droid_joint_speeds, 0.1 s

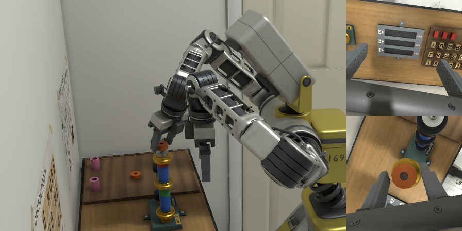R joints 134 -1 -107 86 -65 94 122, 415 7 277, 29 -31 -90, -73 -69 1, 49. L joints 146 59 -106 115 130 -107 58, 305 245 322, 0 0 -100, 0 100 0, 110. Torso joints 273. Base. Camera 363 1465 945, 1 -93 -37, -100 1 -5

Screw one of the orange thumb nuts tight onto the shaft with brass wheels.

[-0.39, 0.62, 0.47, 0.28, -0.10, -0.29, -2.00, 0.56, 0.00, 0.01, 0.00, 0.00, 0.00, 0.00, 0.00, 0.00, 0.000, 0.000, 0.000, 0.00]
